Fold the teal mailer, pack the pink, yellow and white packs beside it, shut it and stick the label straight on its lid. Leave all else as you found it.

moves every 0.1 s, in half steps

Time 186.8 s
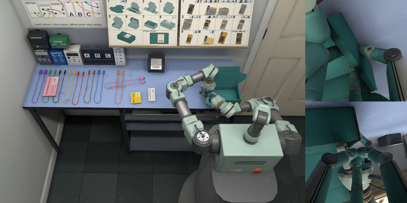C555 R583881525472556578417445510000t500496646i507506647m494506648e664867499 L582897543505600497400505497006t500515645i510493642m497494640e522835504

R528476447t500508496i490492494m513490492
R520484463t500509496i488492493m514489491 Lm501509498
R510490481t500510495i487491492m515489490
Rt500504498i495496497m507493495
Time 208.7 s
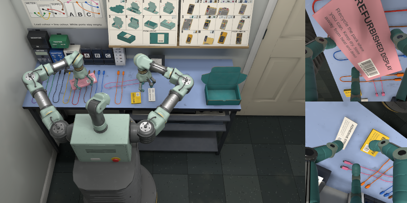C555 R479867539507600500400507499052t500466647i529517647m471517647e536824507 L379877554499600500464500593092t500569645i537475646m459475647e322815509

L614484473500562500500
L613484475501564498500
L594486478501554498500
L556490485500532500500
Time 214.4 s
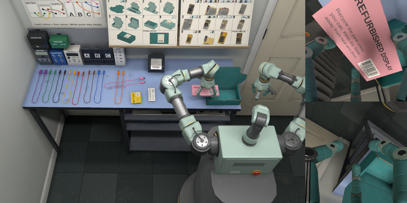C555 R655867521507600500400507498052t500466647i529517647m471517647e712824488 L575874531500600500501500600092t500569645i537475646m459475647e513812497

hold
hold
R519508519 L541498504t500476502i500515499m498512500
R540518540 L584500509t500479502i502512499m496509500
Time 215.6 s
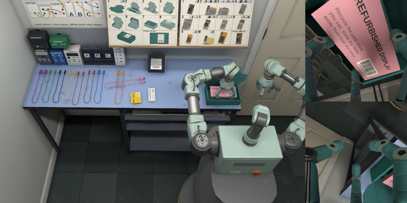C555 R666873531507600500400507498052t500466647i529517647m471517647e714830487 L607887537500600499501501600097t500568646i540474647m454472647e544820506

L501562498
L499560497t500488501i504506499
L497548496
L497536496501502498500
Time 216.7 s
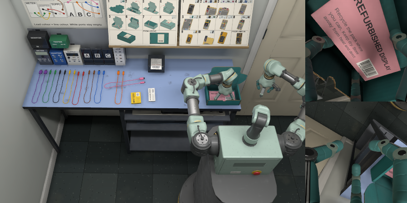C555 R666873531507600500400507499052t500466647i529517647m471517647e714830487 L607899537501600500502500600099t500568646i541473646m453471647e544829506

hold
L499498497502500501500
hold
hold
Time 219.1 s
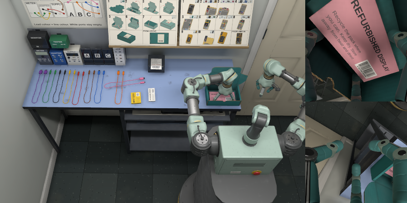C555 R665873531507600500400507499052t500466647i529517647m471517647e714830487 L607899536500600500502500600118t500565647i558467648m441466648e544829506

L498484499t500501500i500499500m499500500
L498476499i503498499
L499468497i503499499
L499450497t500504500i503499500m498499499
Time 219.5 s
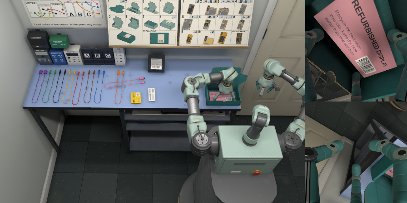C555 R665873531507600500400507498052t500466647i529517647m471517647e714830487 L607895537500600500502500600120t500567647i559466648m440466648e544827506

L499418497t500506499i504498499m497498498
L498390495
R499496497 L498376487
L497398485
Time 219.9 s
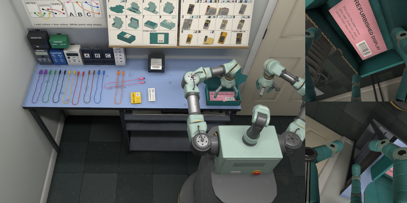C555 R666873531507600500400507499052t500466647i529517647m471517647e714830487 L607877536500600500502500600128t500572646i562464647m438464647e543816505

L498438487
hold
hold
hold
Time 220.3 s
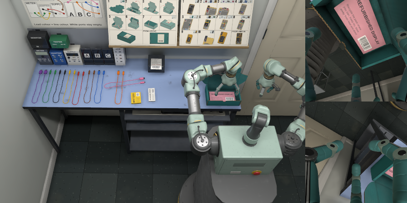C555 R666873531507600500400507499052t500466647i529517647m471517647e714830487 L607872535500600500502500600129t500572646i563464647m437464646e543811505

hold
L450500496t500489500i493504500m508504500
L402502493500502500500t500485500i490506500m511506500
L366502496500514500500i490506500m511506500
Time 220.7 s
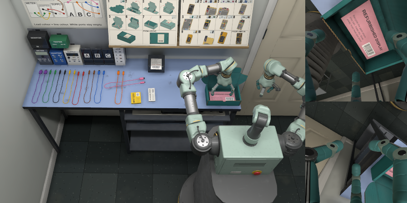C555 R666873531507600500400507499052t500466647i529517647m471517647e714830487 L597873534500600500502500600109t500560646i555468647m446468646e536811504

L368502497500528500500t500495500i490506500m511506500
L373500500500538500500t500498500i490505500m505503500
L377498500500540500500t500497500i496502500m505503500
L377496500500540500500t500494500i496502500m504502500
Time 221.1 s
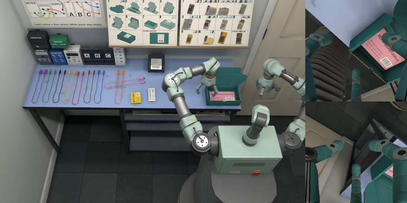C555 R665873531507600500400507499052t500466647i529517647m471517647e714830487 L574873535501600500525499597093t500556646i546473647m454473646e516810498

L377498500500540500500t500502500i497502500m504502500
L377498500499542502500t500499500i491505499m508505499
L376498502499542502500t500497500i499501500m501501500
L376498503500542500500
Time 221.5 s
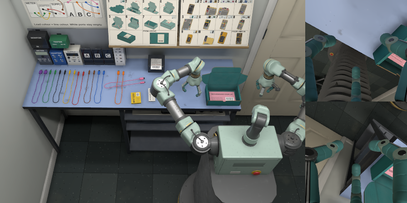C555 R665873531507600500400507499052t500466647i529517647m471517647e714830487 L552873535500600500549500587083t500553647i541476646m458476646e501808489

L374500503500540500500t500497500
L376498502500540500500i502499500
L376496502502540501500
L376498502502542501500
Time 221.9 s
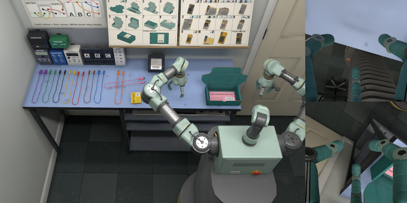C555 R665873531507600500400507499052t500466647i529517647m471517647e714830487 L529873536501600500569499572085t500551646i544475647m457475646e489808480

L376498503502540501500
L378506503499528502500
L381512502499514502500
L384518501
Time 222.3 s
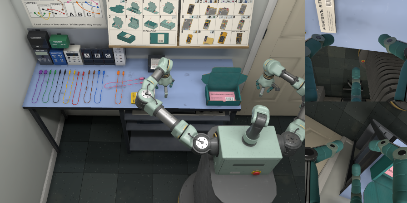C555 R665873531507600500400507499052t500466647i529517647m471517647e714830487 L507875537501600500580500560085t500551646i544475647m457475646e481809472

L384520501
L384520501
L384520501
L384518501
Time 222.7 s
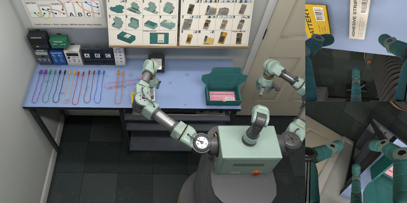C555 R665873531507600500400507499052t500466647i529517647m471517647e714830487 L488878538501600500580500560085t500551646i544475647m457475646e477813468

L384518501
L383518503
L392518503
L427512501
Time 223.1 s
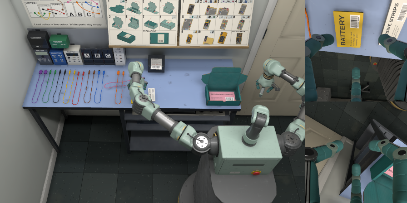C555 R665873531507600500400507499052t500466647i529517647m471517647e714830487 L464883539501600500580500560085t500551646i544475647m457475646e477816469

L467504498
hold
hold
hold
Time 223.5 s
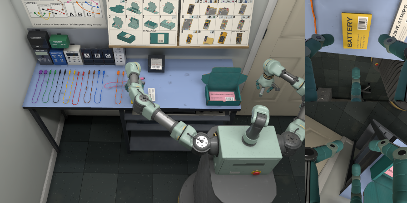C555 R665873531507600500400507499052t500466647i529517647m471517647e714830487 L462883538500600500580500560085t500551646i544475647m457475646e477817469

hold
hold
L505496498
L508494498
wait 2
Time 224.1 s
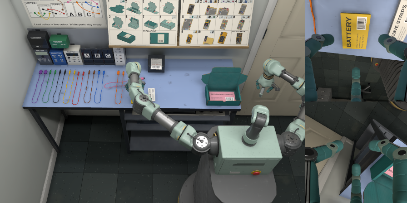C555 R665873531507600500400507499052t500466647i529517647m471517647e714830487 L463883539500600500580500560085t500551646i544475647m457475646e477817469

hold
L498534495500506500500t500501500i501499500m498499500
L495568493500510500500t500502500i502498500m497498500
L495582493
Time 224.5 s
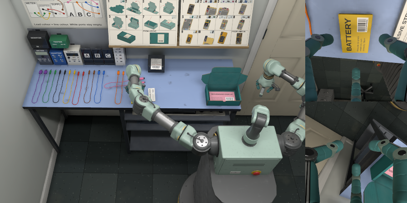C555 R665873531507600500400507499052t500466647i529517647m471517647e714830487 L462891538500600500582500557088t500552646i545474647m455474646e477820469

L497566496
L502548496i501500500
L503534495
L502518496
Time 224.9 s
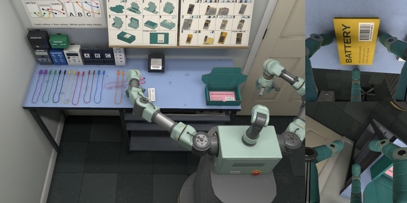C555 R665873531507600500400507498052t500466647i529517647m471517647e714830487 L462900538500600500582500557090t500553647i546473647m454473646e478825470

hold
hold
hold
Lt500496500i496503500m504503500
Lt500495500
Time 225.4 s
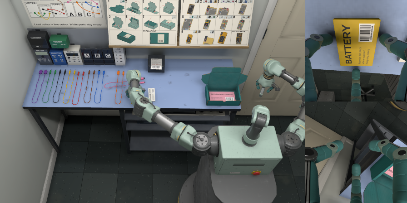C555 R665873531507600500400507499052t500466647i529517647m471517647e714830487 L462900538500600500582500557089t500552647i545473646m454473646e478826471

Lt500495500i496503500m505503500
Lt500495500i495503500m505503500
Lt500495500
Lt500495500i496503500m505502500
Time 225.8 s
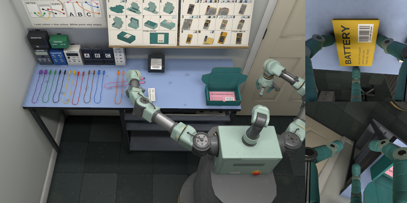C555 R665873531507600500400507499052t500466647i529517647m471517647e714830487 L462900538500600500582500557080t500546647i542475646m457476646e478826471

Lt500495500i496503500m505502500
Lt500501500i500500501m505502500
Lt500501500m504503501
Lm504503501
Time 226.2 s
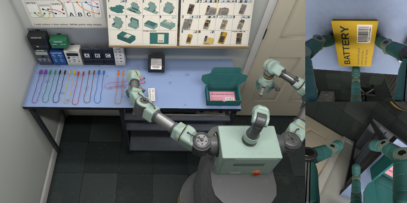C555 R665873531507600500400507499052t500466647i529517647m471517647e714830487 L462900538500600500582500557076t500545647i542475647m462477646e478826471

Lm504503500
L502502496m504503500
Lm504503500
Lm504503500
hold
Lm504503500
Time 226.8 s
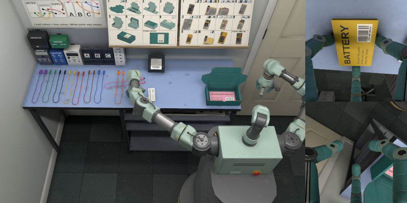C555 R665873531507600500400507499052t500466647i529517647m471517647e714830487 L462900538500600500582500557074t500545647i542476647m465480647e478826471

Lt500496499i495503499m505503499
Lt500489498i486508498m513507497
Lt500483496i478513495m520511493
Lt500483496i478513495m520511493
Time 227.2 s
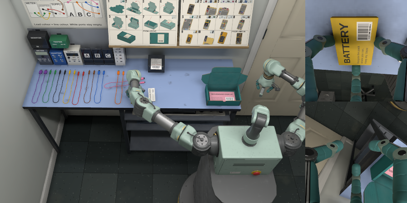C555 R665873531507600500400507499052t500466647i529517647m471517647e714830487 L462900538500600500582500557066t500542646i540476646m471483645e478826471

Li478514495m515509495
Li480514496m511509496
Li480515495
Li481515495
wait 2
L503498495
L503486495i482516495
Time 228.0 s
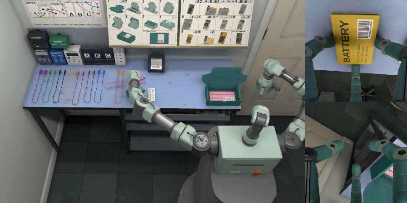C555 R665873531507600500400507499052t500466647i529517647m471517647e714830487 L462900538500600501582500557064t500542646i539476646m472483645e477826470

L503470495
L502450496
L504434497i482517495
L504428497
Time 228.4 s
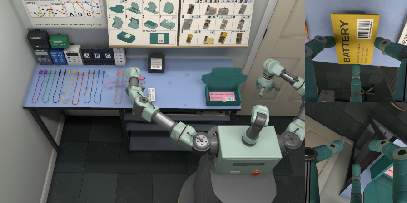C555 R665873531507600500400507499052t500466647i529517647m471517647e714830487 L462892538500600500582500557064t500542646i539476646m472483645e477822469

L504422497
L502408496i483518495
L502396496
L504418497
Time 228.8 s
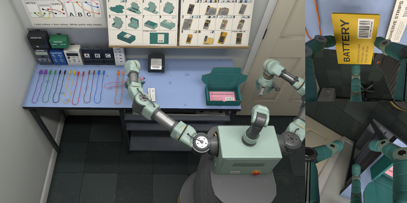C555 R665873531507600500400507499052t500466647i529517647m471517647e714830487 L462876538500600500582500557064t500542646i540477646m473484645e477815468

L504456497
hold
hold
Li482518495m510508497
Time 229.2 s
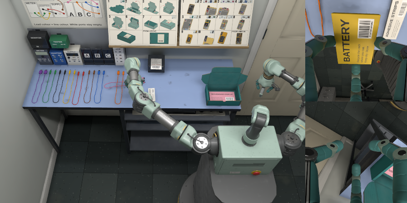C555 R665873531507600500400507499052t500466647i529517647m471517647e714830487 L462874538500600500582500557064t500542646i540477646m473484645e478812469

hold
L525496495500492500500t500486497i486515496m505506498
L568496491500474500500t500489498i489513497m502504499
L607496492500458500500t500490498i491512498m500503500
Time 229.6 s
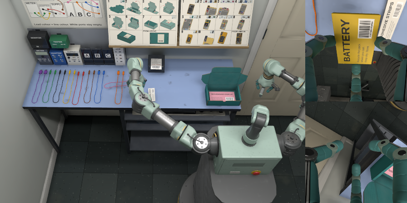C555 R665873531507600500400507498052t500466647i529517647m471517647e714830487 L466874538500600500579500561065t500543646i540478646m472484645e477812468

L626496490502450501500t500491498i492510498m499502500
L628498489500448500500t501491499m499501500
L627500489500448500500t500492499i493509499m499501500
L626500490499446497500i493508499
